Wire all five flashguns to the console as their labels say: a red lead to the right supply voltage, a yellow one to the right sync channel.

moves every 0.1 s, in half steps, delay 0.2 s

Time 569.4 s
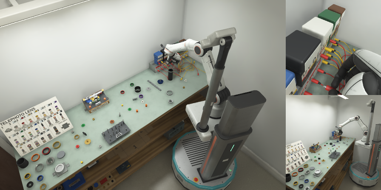C545 R554797651473595516581514557000t525554654i526580656m509564588r486561579l469560572e594684539

R470496531496510498500t501506498i501495498
R478498524t501507497i501494497m500500501
R486496519501500502500t501508497i501493497
R492498513t501509496i501492496
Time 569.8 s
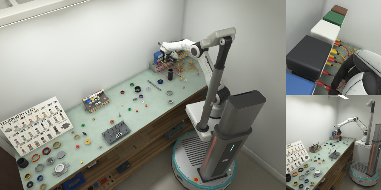C545 R548796658475596515584514552000t525554654i526580656m509564589r486561579l469560572e589691545

R497498509t501508496i501493496
R497498507t501504498i501496498m500500499
R497496507
R498496504
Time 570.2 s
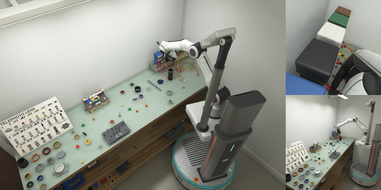C545 R547796660474595515584514552000t524554654i526580656m509564589r486561579l469560572e588693547

Rt502505497i501495497
R498498501t502506497i501493497
Rt502508497m500500501
Rt502509496i501492496
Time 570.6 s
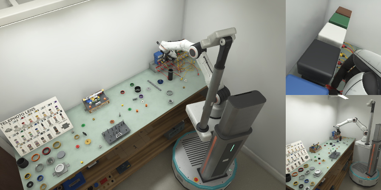C545 R547796661474595516584514552000t524554654i526580656m509564588r486561579l469560572e588693547

Rt503512494i502488494r500500501l501499501
R499496503t504519490i504482489m500500501
R498496504t504521489i504480488
R496496505t504522488r500500499
